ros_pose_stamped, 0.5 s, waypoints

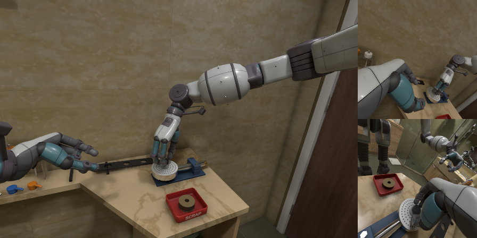R 623 -176 91, 1 1 -100, -38 93 0, 33, tips 21 31 153, 33 84 154, 9 84 155. L 576 90 194, -13 -86 -50, -98 18 -4, 29, tips 22 -24 153, 22 -92 155, 8 -54 93. Base. Camera 98 157 476, 76 -56 -33, -57 -82 6
right_pose: {position: {x: 0.6227, y: -0.1761, z: 0.0910}, orientation: {x: -0.193, y: 0.981, z: 0.002, w: 0.005}}
right_gripper: {position: 0.0325}
right_thumb: {thumb_x: 0.0211, thumb_y: 0.0314, thumb_z: 0.1528}
right_index: {index_x: 0.0331, index_y: 0.0842, index_z: 0.1544}
right_middle: {middle_x: 0.0091, middle_y: 0.0844, middle_z: 0.1546}
left_pose: {position: {x: 0.5760, y: 0.0903, z: 0.1939}, orientation: {x: 0.547, y: -0.671, z: 0.335, w: 0.372}}
left_gripper: {position: 0.0293}
left_thumb: {thumb_x: 0.0219, thumb_y: -0.0236, thumb_z: 0.1534}
left_index: {index_x: 0.0220, index_y: -0.0924, index_z: 0.1551}
left_middle: {middle_x: 0.0084, middle_y: -0.0542, middle_z: 0.0928}
base: {forward: 0.0000, left: 0.0000, turn_left: 0.000}

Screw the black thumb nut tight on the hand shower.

right_pose: {position: {x: 0.6243, y: -0.1727, z: 0.0896}, orientation: {x: -0.680, y: 0.733, z: -0.003, w: -0.001}}
right_gripper: {position: 0.0323}
right_thumb: {thumb_x: 0.0204, thumb_y: 0.0317, thumb_z: 0.1529}
right_index: {index_x: 0.0331, index_y: 0.0833, index_z: 0.1544}
right_middle: {middle_x: 0.0092, middle_y: 0.0845, middle_z: 0.1547}
left_pose: {position: {x: 0.5764, y: 0.0910, z: 0.1934}, orientation: {x: 0.546, y: -0.668, z: 0.340, w: 0.374}}
left_gripper: {position: 0.0297}
left_thumb: {thumb_x: 0.0225, thumb_y: -0.0231, thumb_z: 0.1534}
left_index: {index_x: 0.0219, index_y: -0.0922, index_z: 0.1551}
left_middle: {middle_x: 0.0088, middle_y: -0.0545, middle_z: 0.0929}
base: {forward: -0.0003, left: 0.0001, turn_left: 0.000}
